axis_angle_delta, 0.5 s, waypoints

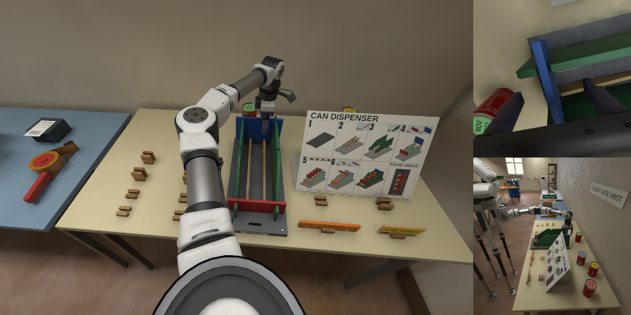R 878 -177 145, 0 1 -100, -99 17 0, 92. Base. Head -5 48. Camera 249 -7 650, 67 -6 -74, -9 -100 0

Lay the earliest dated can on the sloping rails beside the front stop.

position: -1.0 0.1 3.0; rotation: -0.63 0.75 -0.20 0.4
base: 0.0 0.0 0.0
head: -0.1 0.0
